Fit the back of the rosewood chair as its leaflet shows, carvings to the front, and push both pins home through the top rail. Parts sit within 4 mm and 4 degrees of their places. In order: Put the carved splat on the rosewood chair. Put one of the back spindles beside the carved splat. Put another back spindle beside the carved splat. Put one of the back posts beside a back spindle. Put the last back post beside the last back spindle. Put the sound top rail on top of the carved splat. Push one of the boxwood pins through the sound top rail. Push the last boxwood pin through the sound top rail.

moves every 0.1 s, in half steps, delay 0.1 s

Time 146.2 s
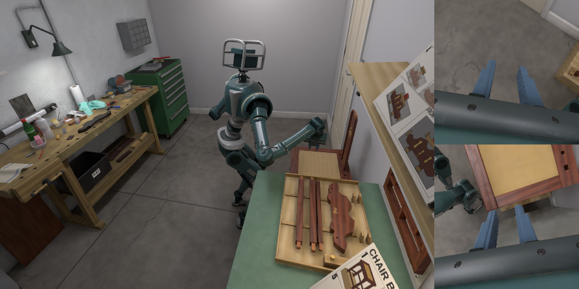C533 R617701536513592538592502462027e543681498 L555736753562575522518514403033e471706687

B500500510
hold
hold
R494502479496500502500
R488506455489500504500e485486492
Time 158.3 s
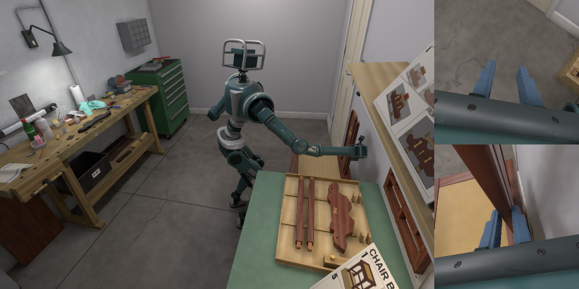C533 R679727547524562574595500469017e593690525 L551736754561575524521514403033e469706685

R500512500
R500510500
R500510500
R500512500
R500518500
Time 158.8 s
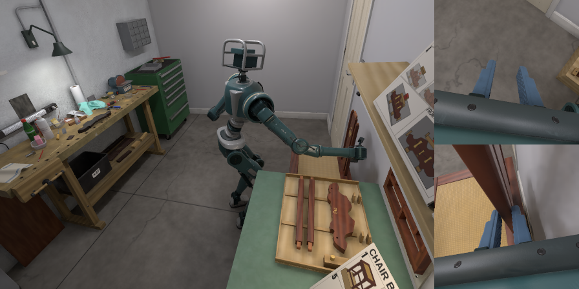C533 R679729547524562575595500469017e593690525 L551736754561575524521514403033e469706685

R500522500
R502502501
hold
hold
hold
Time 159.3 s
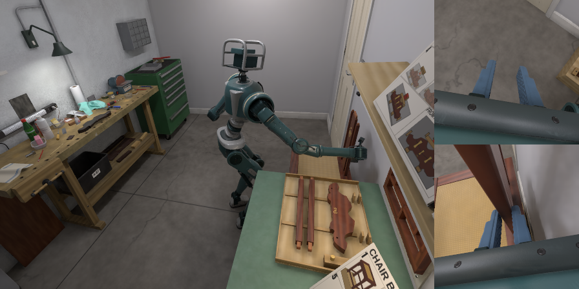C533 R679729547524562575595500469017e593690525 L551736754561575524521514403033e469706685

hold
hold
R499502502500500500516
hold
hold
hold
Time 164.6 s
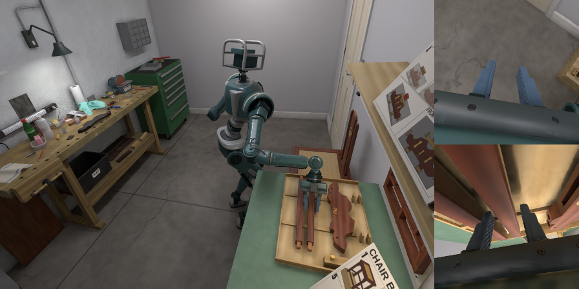C533 R584719438481579441595499468041e525677499 L551736754561575524521514403033e469706685

hold
R500502500501500498460
hold
hold
R501502498
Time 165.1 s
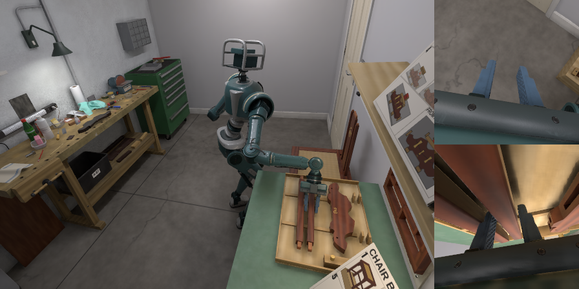C533 R584720438481579442595499468030e525677499 L551736755561575524521514403033e469706685

hold
hold
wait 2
R500480500
R503454500
R516432506502498489500
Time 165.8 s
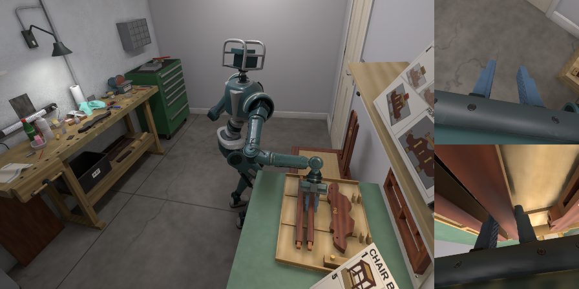C533 R584718438481579442595499468026e525676499 L551736754561575524521514403033e469706685

R527424515506498478500
R536432523508498473500
R543442530509498468500
R546450538512498465500
R544454544512496465500
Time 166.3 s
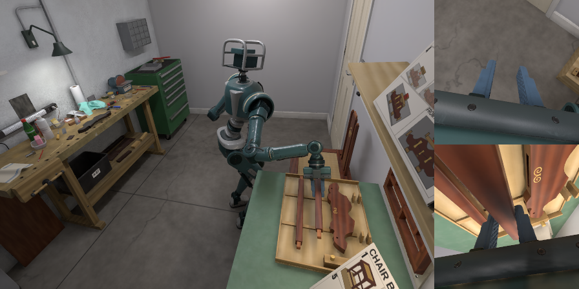C533 R593700443502585448593479469026e525676499 L551736754561575524521514403033e469706685

R543456548512494465500
R543458554515494465500
R544458557516494466500e515528510
R542460561518494468500
R541462568518492468500
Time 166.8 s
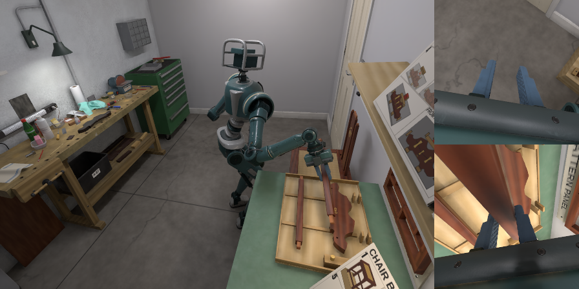C533 R605688458532586460583454469026e528682501 L551736754561575524521514403033e469706685

R542462574519490469500
R542464579521490470500
R543466585521488473500
R542470592522488474500
R542472598525486474500
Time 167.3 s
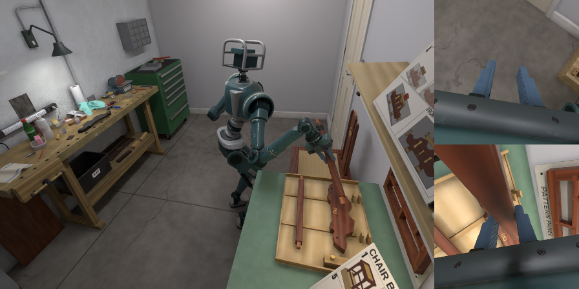C533 R616679479558579480572439466026e533689504 L551736754561575524521514403033e469706685

R542476603527484478500
R541482608529484482500
R541490611530484487500
R541496611532482491500
R541506605533480499500
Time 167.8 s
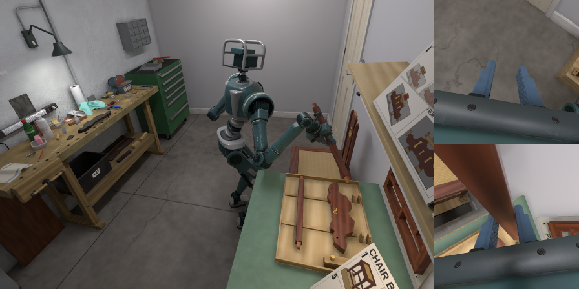C533 R627674508571570509567437459026e539693506 L551736754561575524521514403033e469706685

R541514599531480504500
R539524590532482509500
R537532580531482514500
R536538568528482517500
R535544557525484520500
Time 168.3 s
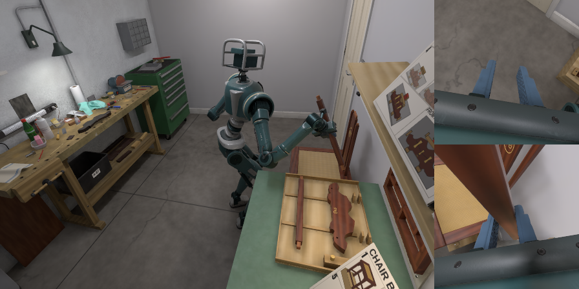C533 R638680532561567541578456456026e547693506 L551736754561575524521514403033e469706685

R537550546524484524500
R538554536523484525500
R541560526522484527500
R544568517520484526500e557486502
R549576505520484523500e562496514
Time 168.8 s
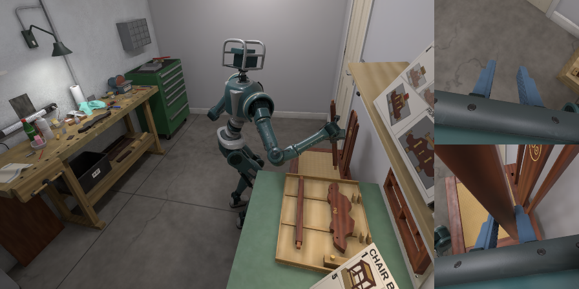C533 R648694543537567564592485463026e557688504 L551736754561575524521514403033e469706685

R551578497518488519500e565506525
R541564493514492512500
R528546492509496505500
R515522495
hold
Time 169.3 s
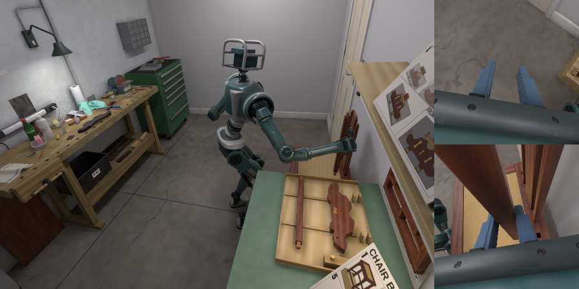C533 R659710542524561575595500470026e572689509 L551736754561575524521514403033e469706685

hold
R498500499
R503500497
R519502493
R539506486
R561512479501500498500
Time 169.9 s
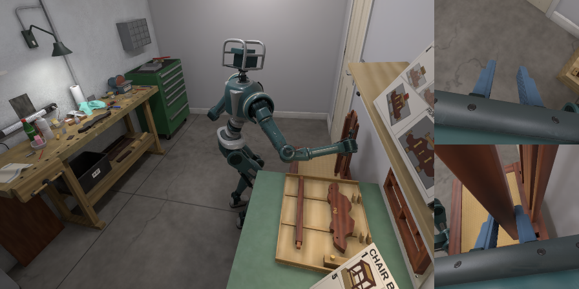C533 R661711541524562575595500470026e574689510 L551736754561575524521514403033e469706685

R572516475
R555522482
R530524489
R511518496
R503506500
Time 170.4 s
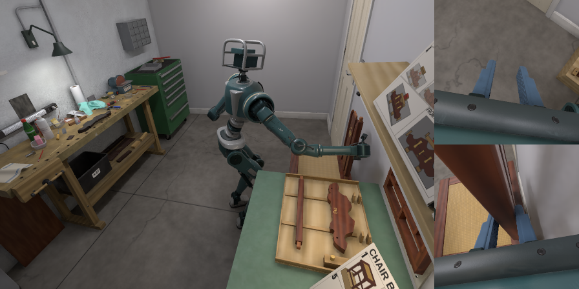C533 R675716536524561575595500469026e590685518 L551736754561575524521514403033e469706685

hold
hold
R500500497
R500502497
R501506498
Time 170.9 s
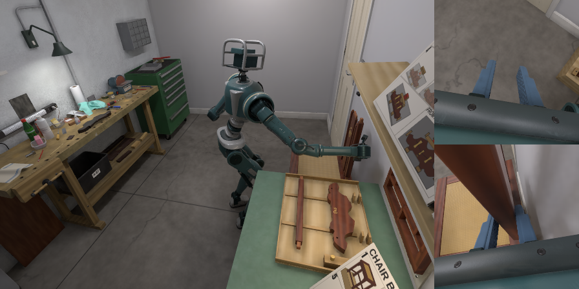C533 R675717535525561575595500469026e590685518 L551736754561575524521514403033e469706685

R500508500
R500510500
R500510500
R500510500
R500510500
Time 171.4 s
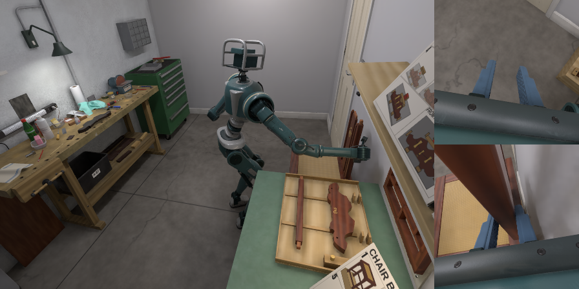C533 R675720535525561575595500469026e591685519 L551736754561575524521514403033e469706685

R500510500
R500510500
R500510500
R500510500
R500510500
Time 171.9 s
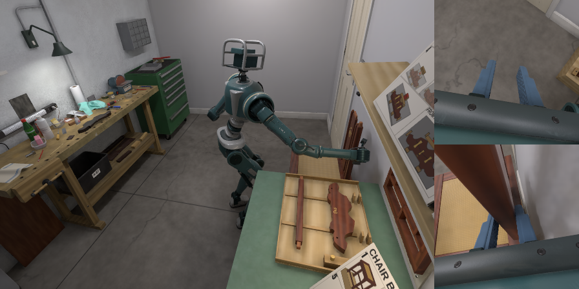C533 R675723535525561575595500469026e591686520 L551736754561575524521514403033e469706685

R500510500
R500510500
R500510500
R500510500
R500510500
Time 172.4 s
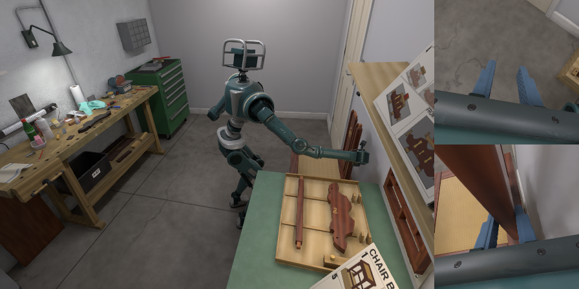C533 R675726535525561575595500469026e591687521 L551736754561575524521514403033e469706685

R500512500
R500516500
R501500498
R500500500
hold
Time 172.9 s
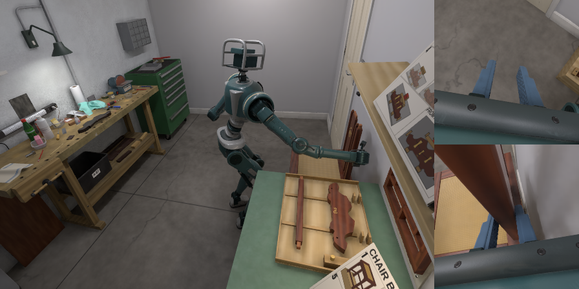C533 R675726535524561575595500469026e592686521 L551736754561575524521514403033e469706685

hold
hold
hold
R500502500500500500515
hold
hold
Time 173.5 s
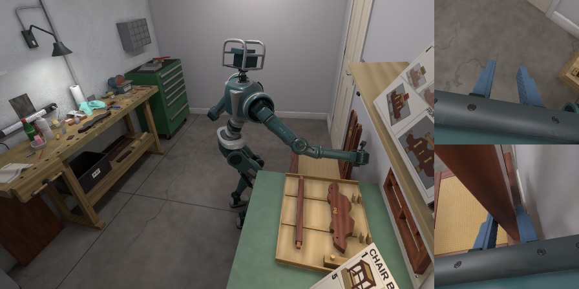C533 R675726535525561575595500469033e592687521 L551736754561575524521514403033e469706685

hold
hold
hold
hold
hold
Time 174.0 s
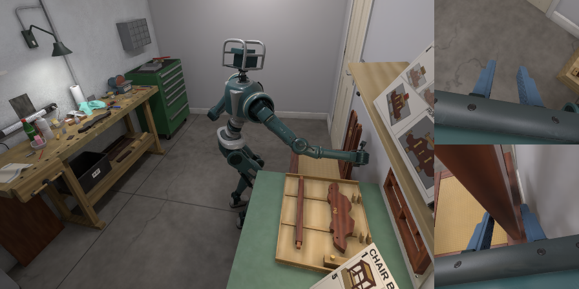C533 R675726535525561575595500469041e592687521 L551736754561575524521514403033e469706685

hold
hold
hold
hold
hold
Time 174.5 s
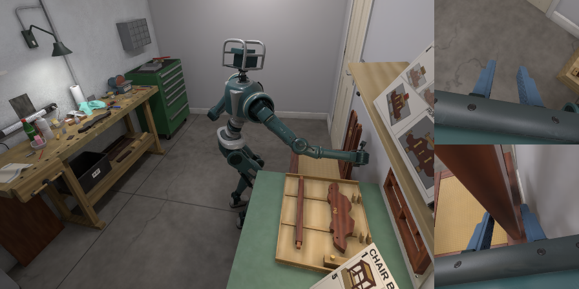C533 R675727535525561575595500469041e592687521 L551736754561575524521514403033e469706685

hold
hold
R495496482
R485490463
R463488457498496499500
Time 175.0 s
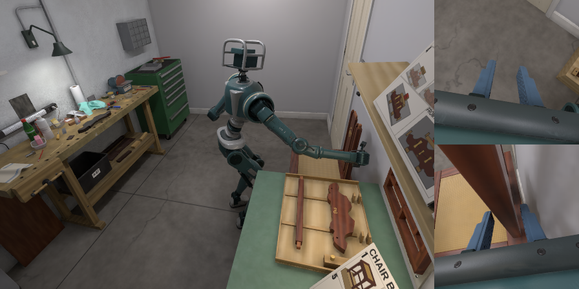C533 R674726533525561575595500469041e592686520 L551736754561575524521514403033e469706685

R440490466498488499500
R425494501498482496500
R419500538498480493500
R428504567498478490500
R443504580495478488500e440526490
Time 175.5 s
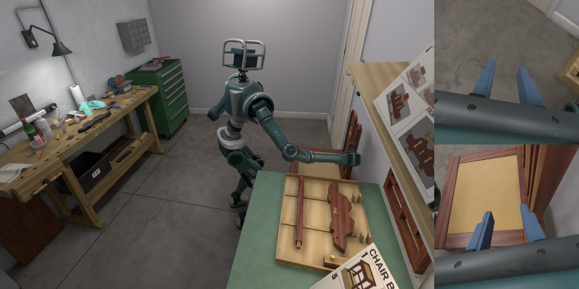C533 R657725533517562576598495482041e577688511 L551736754561575524521514403033e469706685

R459506589492482485500e455528500
R470504596490486484500
R478502598489488482500
R485500596487488481500
R489498594486490483500
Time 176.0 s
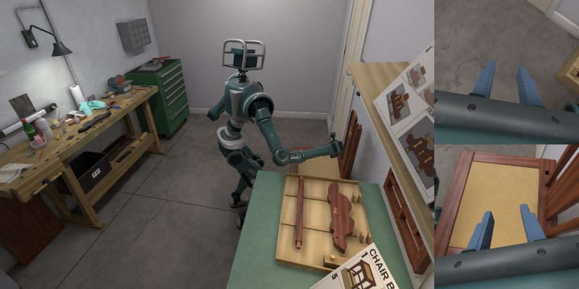C533 R648726559515567572598479498041e565694510 L551736754561575524521514403033e469706685

R491494596485494484500
R491488593485496484500e513516519
R492484586486496485500
R493484566489496491500
R493488542494498495500
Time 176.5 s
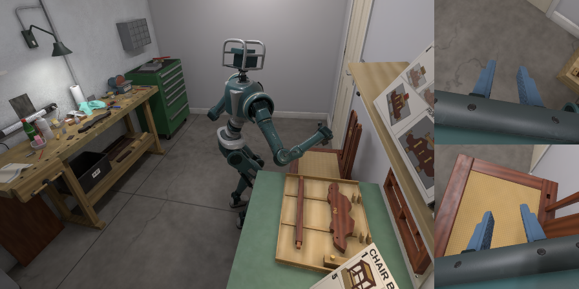C533 R645723583522574563594466508041e567698514 L551736754561575524521514403033e469706685

R496494520
hold
hold
hold
R500498500 L500496500
R500488500e499488502 L500486500e500486500
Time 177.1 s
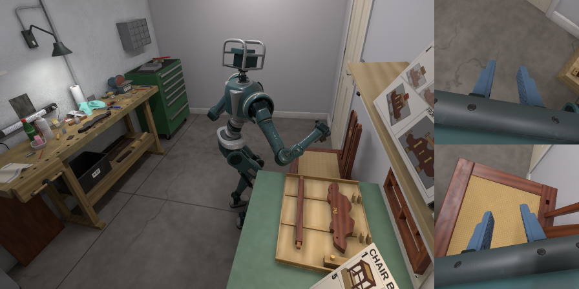C533 R645722587522575562593465509041e569698515 L551736754561575524521514403033e469706685

R500474500e499472502 L500474500e500472500
R500462500e500462500 L500462500e500462500
R500452500e503456500 L500452500e499458502
R500448500e504454498 L500448500e497456503
R500454500e501456498 L500454500e499458502
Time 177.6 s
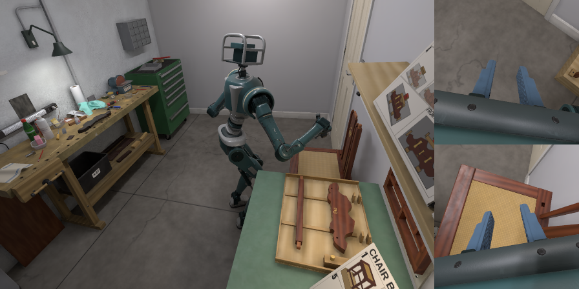C533 R645712587522575562593465509041e570691516 L551726755561575524521514403033e469699685

R500460500e500460500 L500460500e500460500
R500460500e500460500 L500460500e500460500
R500460500e500460500 L500460500e500460500
R500460500e500460500 L500460500e500460500
R500462500e499460502 L500462500e500460500
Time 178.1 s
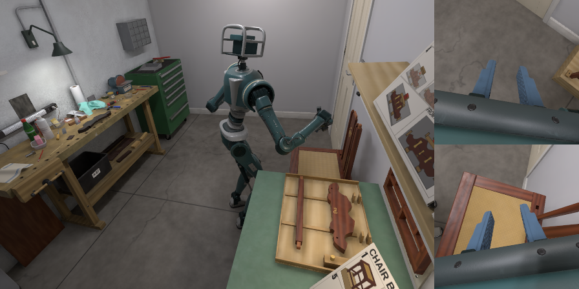C533 R645701587522575562593465509041e570680515 L551715754561575524521514403033e469687686

R500460500e500460500 L500460500e500460500
R500462500e500460500 L500462500e500460500
R500460500e500460500 L500462500e500460500
R500466500e499462502 L500468500e503462497
R500478500e497470503 L500478500e504468495
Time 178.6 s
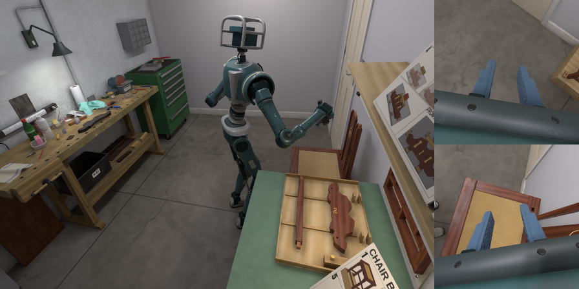C533 R645690587522575562593465509041e570669515 L551704755561575524521514403033e469676686

Le503484497
hold
hold
hold
L500498500
hold
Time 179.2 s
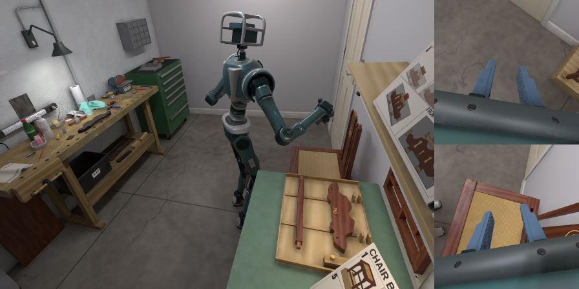C533 R645689587522575562593465509041e569665516 L551702754561575524521514403033e469672685

B500500496
B500499491
B500498484
B499497478
B499497472
B499496467
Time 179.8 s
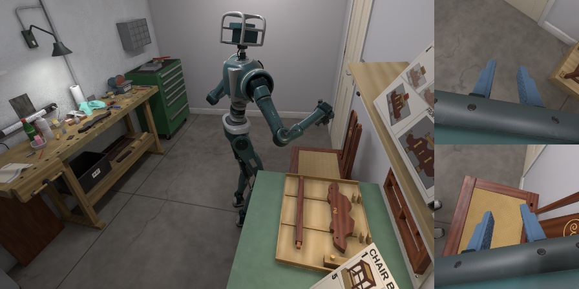C533 R643689581525575561594465505041e565665513 L556702752562575522517514402033e472672686

B500495461
B500495455
B499494450
B498494445
B498493440
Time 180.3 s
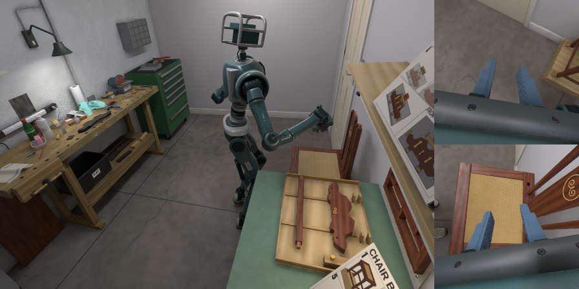C533 R635689560534575557593465490041e547665505 L576702743565575512501514401033e483672690

B499492436
B499492432
B499492428
B498492425
B498491423
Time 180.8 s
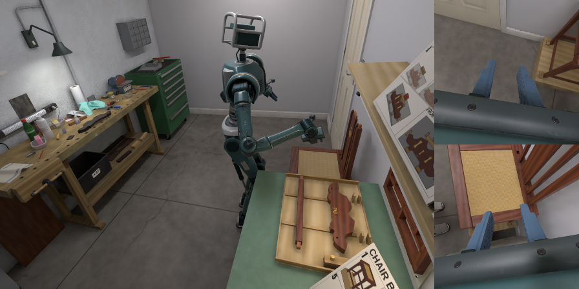C533 R616688529547575547588465467041e517665498 L604702721566575495477514404033e500672693

B498490420
B498490418
B498491417
B498491415
B498490414
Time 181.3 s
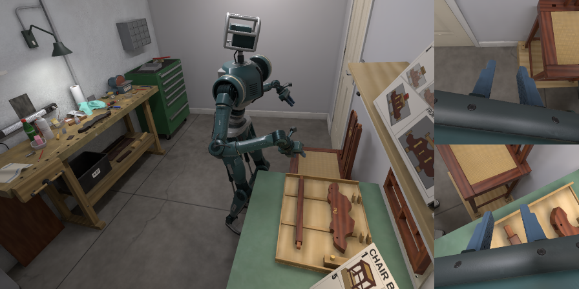C533 R583688500559575530574465443041e479665499 L629702686561575476449514415033e522672691

B498490414
B498490415
B498490416
B498490417
B498491419
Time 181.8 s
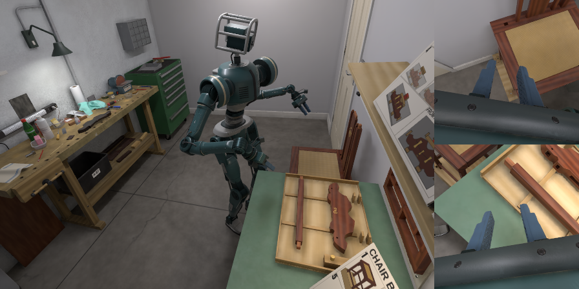C533 R540688481565575510552465422041e442665513 L643702643550575458425514436033e543672682

B498491420
B498491423
B499491426
B499492429
B499492433
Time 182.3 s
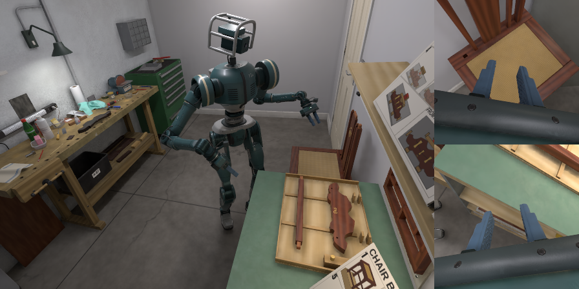C533 R497688476566575490527465410041e413665536 L643702601536575445409514461033e559672667

B498493437
B498493442
B499494446
B500494452
B499495457
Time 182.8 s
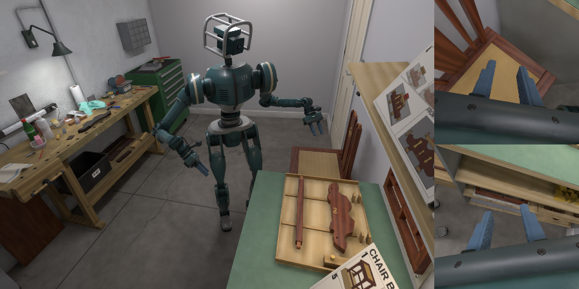C533 R464688481562575475505465407041e396665559 L635702569522575438403514483033e569672653

B499496462
B499496467
B500497474
B500498480
B500499486
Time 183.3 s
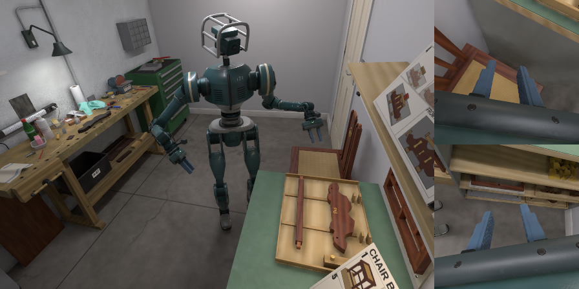C533 R445688488558575467493465407041e388665575 L627702552513575435401514496033e572672644

B500499492
B500499496
B501499492
B502499483
B503499472
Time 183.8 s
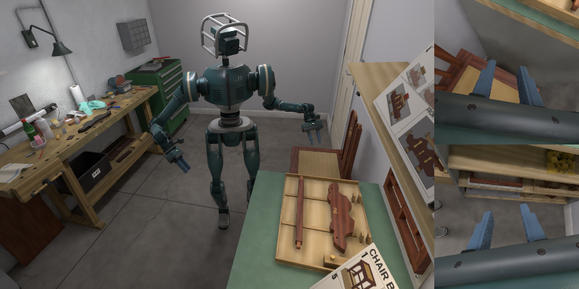C533 R441688490556575465489465407041e387665579 L624702547511575435401514500033e573672641

B503499462
B504498453
B505498445
B506498439
B507497433
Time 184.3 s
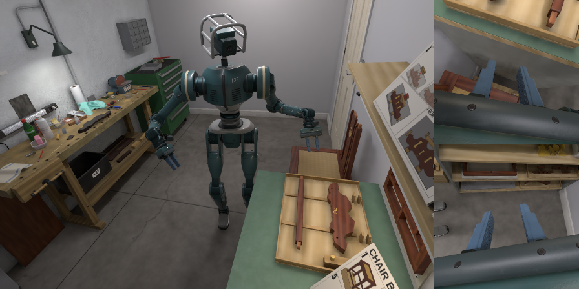C533 R423688499550575457475465410041e383665594 L613702527501575434402514515033e577672628

B507497427
B507497423
B507497421
B508496420
B508496420
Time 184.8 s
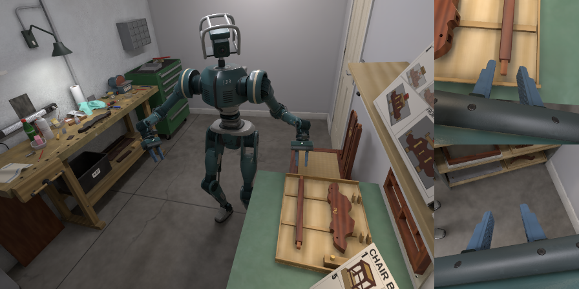C533 R395688520537575445451465420041e383665624 L586702496483575436410514541033e579672602

B507497422
B507497424
B507497428
B507497433
B506498439
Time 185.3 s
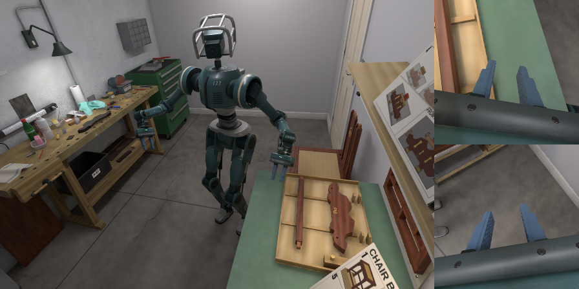C533 R374688551519575437430465437041e392665653 L549702472465575444426514565033e573672576

B505498447
B504498455
B503499465
B502499474
B502499484
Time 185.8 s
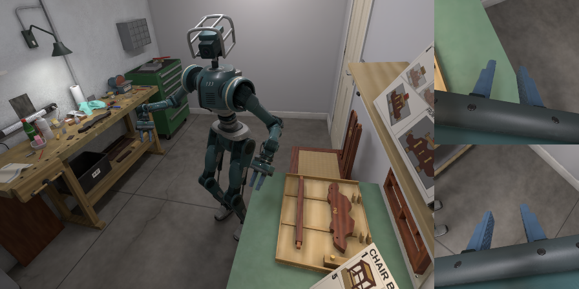C533 R364688573507575434420465452041e402665670 L522702463455575452439514578033e565672561

B501500493
hold
hold
hold
hold
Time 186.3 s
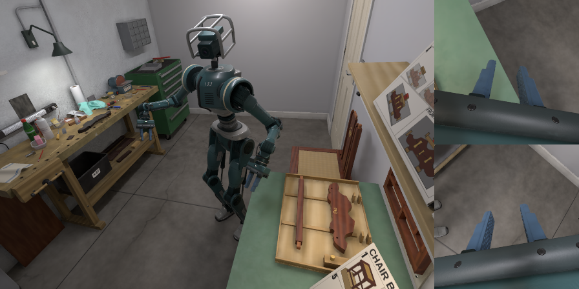C533 R364688577505575434418465454041e404665673 L517702462454575453442514580033e564672558

L512500497507496497500
L527502492514492491500
L541502490521490488500
L550502488526486486500
L555502485527484483500
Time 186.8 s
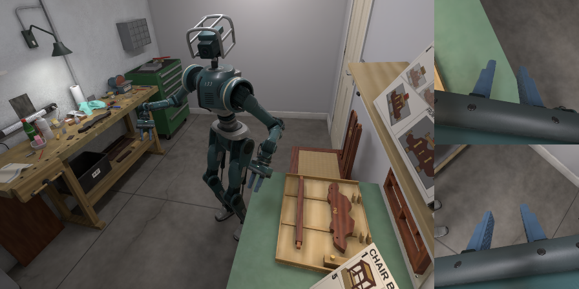C533 R364688577505575434418465454041e404665673 L523703461460582458438510578033e566671554

L555502485529484482511
L555500485530482484500
L555500485530482484500
L557500485529482482500
L557500485529484482500
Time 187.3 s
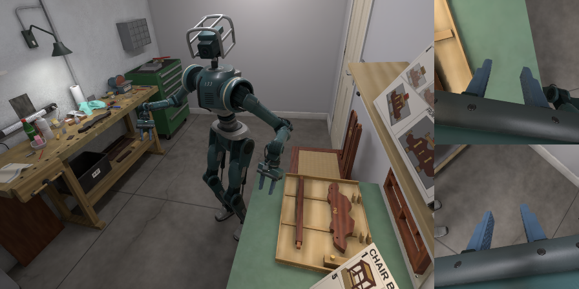C533 R364688577505575434418465454041e404665673 L537703457479595478427500569044e573665538

L555502485529484482500
L556502487529482482500
L556500487529482482500
L555500485529484482500
L553502486529484482500e507456439
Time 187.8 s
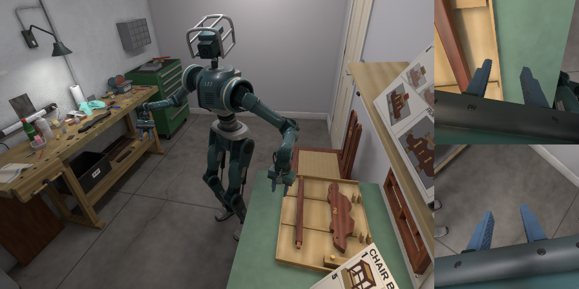C533 R364688577505575434418465454041e404665673 L553703453496600503417495555044e576658522

L551504487529482482500e505452440
L551504487529482482500
L550506488529484482500
L548508489527486483500e485460439
L544508491525486482500e483456440
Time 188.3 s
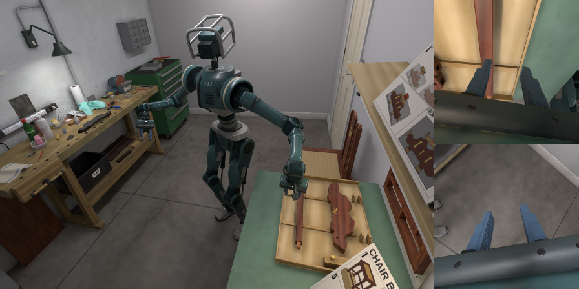C533 R364688577505575434418465454041e404665673 L566704449509595531408496540044e576647505

L534506493520488486500e481464449
L522502494513492490500e483476464
L510500498506496495500
hold
hold
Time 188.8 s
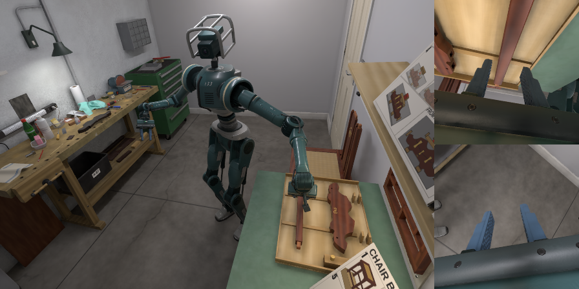C533 R363688577505575434418465454041e404665673 L574705448515587548405500531044e571639494

hold
L504522505
L506544508502498499500
L503556507
L502556504
